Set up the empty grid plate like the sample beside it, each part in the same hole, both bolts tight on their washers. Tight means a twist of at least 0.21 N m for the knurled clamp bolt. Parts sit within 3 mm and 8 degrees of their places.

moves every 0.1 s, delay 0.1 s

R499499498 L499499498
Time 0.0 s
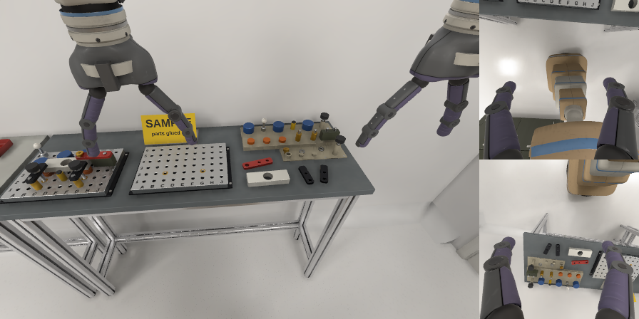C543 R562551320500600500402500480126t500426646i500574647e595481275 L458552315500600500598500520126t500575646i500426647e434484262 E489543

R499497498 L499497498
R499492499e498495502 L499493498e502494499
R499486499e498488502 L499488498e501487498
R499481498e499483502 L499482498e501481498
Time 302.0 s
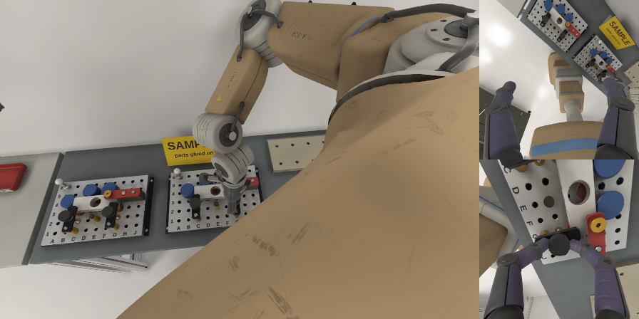C560 R493655305500600500528500596025t500479646i500521646e509555347 L411545280500600499565500576126t500575646i500426647e429475220 E451560

R500498498500558501500
R500498498500558500500
R500498498501558500500e504505500
R500498498501558500500
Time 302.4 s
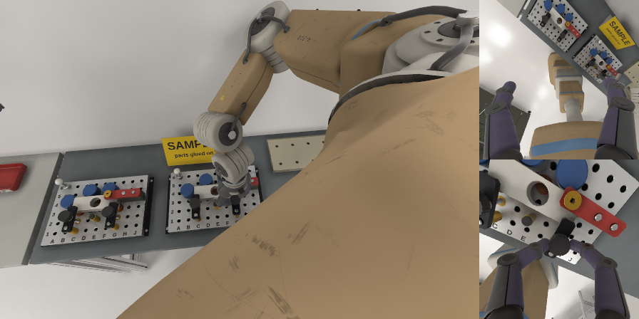C560 R493655305500600500589500545025t500479646i500521646e513559347 L411545280500600499565500576126t500575646i500426647e429475220 E451560

R500498498501557500500
R500498498500558501500
R500498498500557501500
R500498498500558500500e504504500
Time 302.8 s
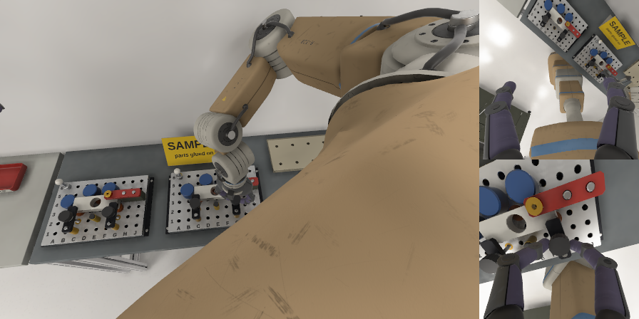C560 R493655305500600500594500466025t500479646i500521646e515562347 L411546280500600499565500576126t500575646i500426647e428475220 E451560

R500498498500557500500
R500498498501558500500
R500498498501559500500e503504499
R499498498500558501500e498498499
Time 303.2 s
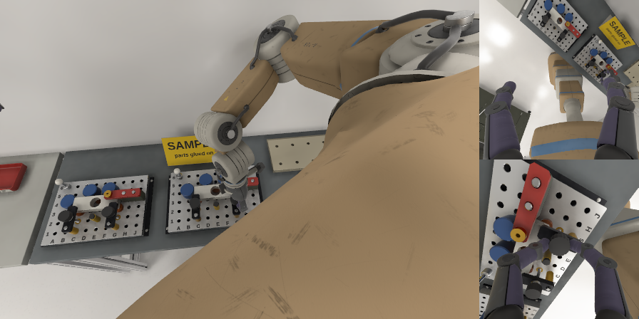C560 R493655305500600500540500408025t500479646i500521646e518564346 L411546280500600499565500576126t500575646i500426647e428475220 E451560

R499498498500558501500
R499497498500558500500
R499498498500558500500e498498500
R499498498501558500500
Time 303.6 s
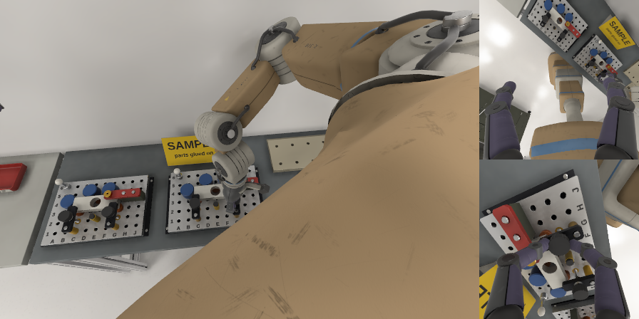C560 R493655305500600500461500408025t500479646i500521646e518565346 L411545280500600499565500576126t500575646i500426647e428475220 E451560

R499497498501558500500e499499500
R499497499501559501500e498497501
R499498499500559501500
R499498499500559500500e501500501
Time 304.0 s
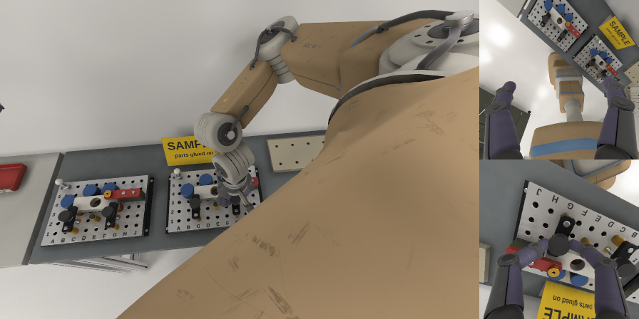C560 R493655305500600501406500465025t500479646i500521646e517564346 L411546280500600499565500576126t500575646i500426647e428475220 E451560

R500497499500559500500
R500497499501555500500
R500498499501535500500
R500498499500494500500
